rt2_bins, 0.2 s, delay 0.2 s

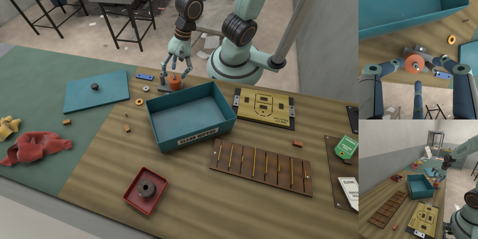R 301 -134 109, 29 -13 -95, 11 -98 17, 67, tips 0 -41 146, 36 21 147, -36 20 146. Base. Camera 747 232 619, -42 -35 -84, -56 83 -6

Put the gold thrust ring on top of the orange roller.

0 128 128 129 128 127 128 134 128 128 128 128 128 128 128 128 128 128 128 128
